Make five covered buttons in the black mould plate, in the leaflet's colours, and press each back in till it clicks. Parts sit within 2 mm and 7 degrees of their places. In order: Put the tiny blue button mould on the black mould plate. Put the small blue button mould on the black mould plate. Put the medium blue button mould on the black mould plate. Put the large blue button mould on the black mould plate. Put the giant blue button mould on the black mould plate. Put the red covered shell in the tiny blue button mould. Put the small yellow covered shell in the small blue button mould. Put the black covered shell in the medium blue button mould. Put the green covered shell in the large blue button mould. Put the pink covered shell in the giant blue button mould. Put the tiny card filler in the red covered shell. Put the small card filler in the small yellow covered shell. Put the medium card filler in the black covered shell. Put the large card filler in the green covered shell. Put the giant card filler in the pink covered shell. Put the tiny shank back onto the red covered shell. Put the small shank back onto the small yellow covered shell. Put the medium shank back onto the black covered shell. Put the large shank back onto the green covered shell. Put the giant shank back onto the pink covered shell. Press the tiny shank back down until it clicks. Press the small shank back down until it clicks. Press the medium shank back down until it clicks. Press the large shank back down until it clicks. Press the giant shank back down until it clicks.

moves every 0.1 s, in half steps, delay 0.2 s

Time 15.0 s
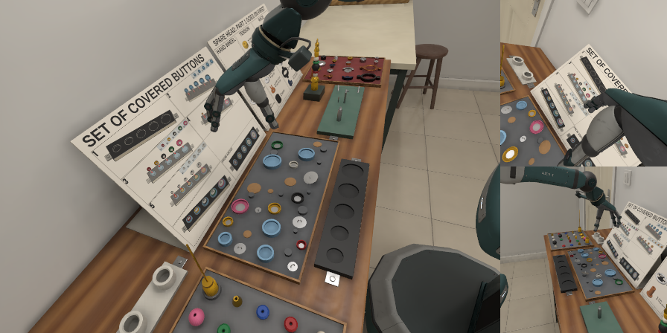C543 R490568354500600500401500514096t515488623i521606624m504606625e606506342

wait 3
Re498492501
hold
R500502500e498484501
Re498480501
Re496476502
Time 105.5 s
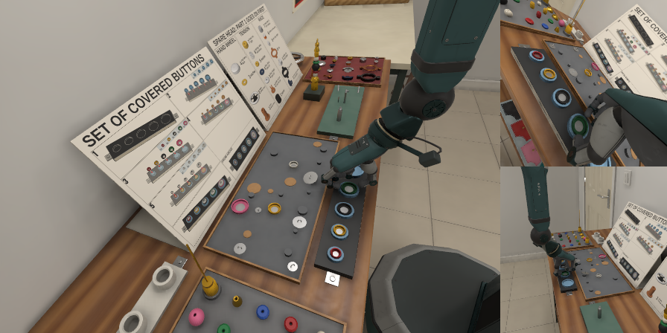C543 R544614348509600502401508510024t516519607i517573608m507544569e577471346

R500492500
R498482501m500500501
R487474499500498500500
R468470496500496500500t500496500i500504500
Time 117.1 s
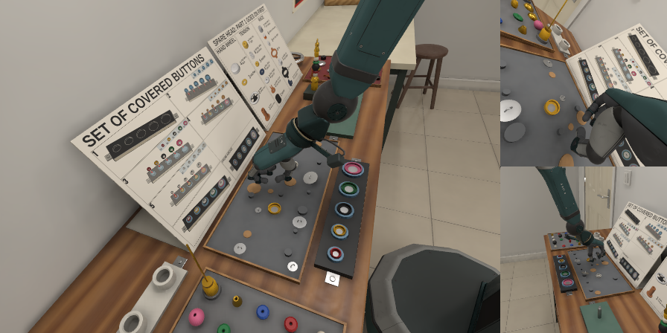C543 R500610353495599514400496496006t518532606i518562607m506544574e571480346

hold
R500500500
hold
hold
hold
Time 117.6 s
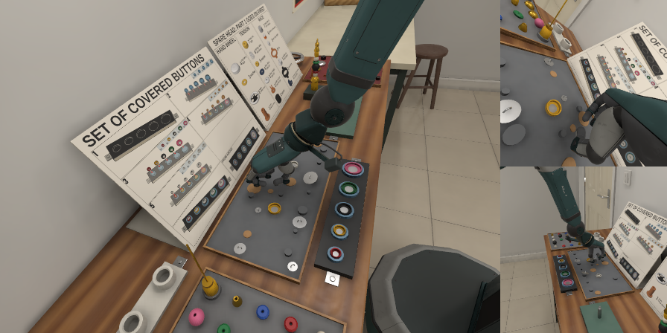C543 R500612353495599514400496495006t518532606i518562607m506544574e570481346

R500506500
R501514502
R501520502
R501524502
R501522502
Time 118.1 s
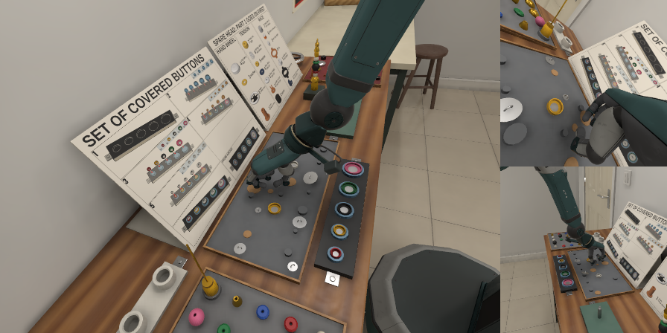C543 R500614353495599514400495495006t518532606i518562607m506544574e569483346

R500514500
R500508500
R500504500
hold
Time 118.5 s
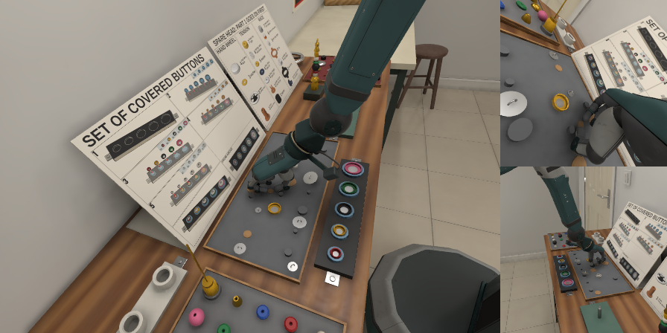C543 R500617353495599514400496495006t518532606i518562607m506544574e568486346

Rt500505500i501496500
hold
Ri500496500
Ri500497501
Rt500498500i500499500
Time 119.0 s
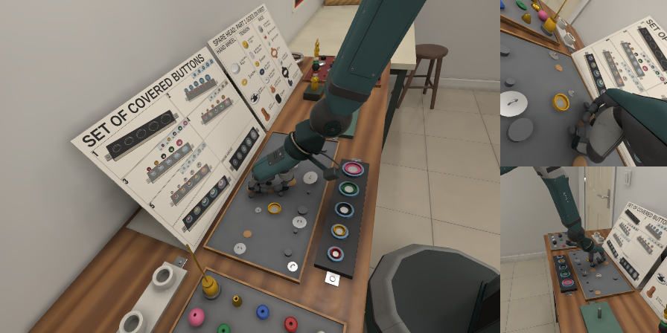C543 R500617353495599514400495495002t518535606i519559607m506544574e568486346

Rt500500499i500498499m500500497
hold
Rt500502499i500497499m500500497
Rm500500497
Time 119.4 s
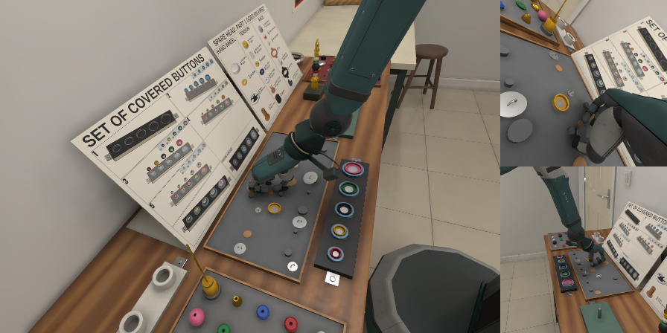C543 R499617353495599514400495495001t517535606i519558607m506544573e568486346

Rm500500497
Rm500500497
hold
R503496501
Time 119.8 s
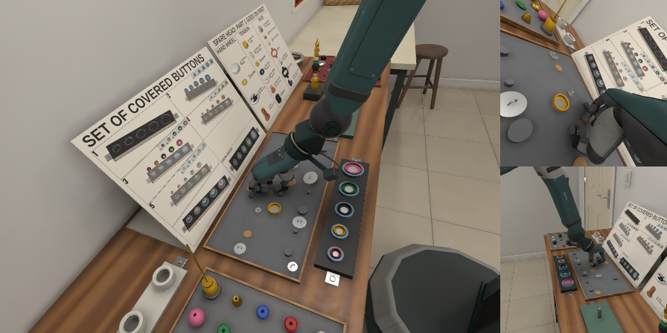C543 R499618353495599514400495495001t517535606i518558607m506544569e568486346

R503488501
R500474500
R504466494
R511462480500496500500
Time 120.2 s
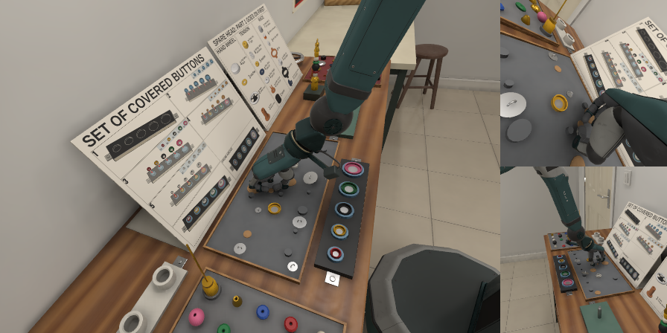C543 R500616353495599514400495495001t517534606i518558608m506544567e568485346

R522464465500492500500
R534474447500490500500
R543486432500488500500
R550496418500484500500
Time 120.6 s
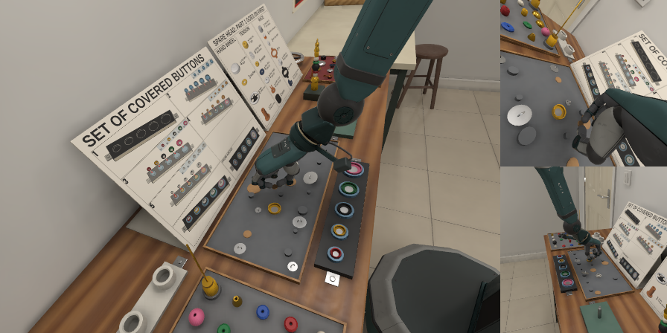C543 R503608348494599514400495492001t517534606i518558608m506544567e571478344

R554500412500482500500
R555500410499480498500
R555500410499480498500
R550502418499482498500
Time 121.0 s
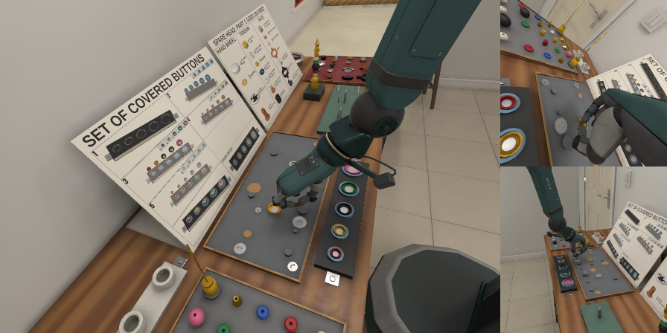C543 R513607331492599513402495480001t517534606i518558608m506544567e574474336

R542502428500484500500
R534502442500486500500
R528504454500490500500
R520506466497492499500
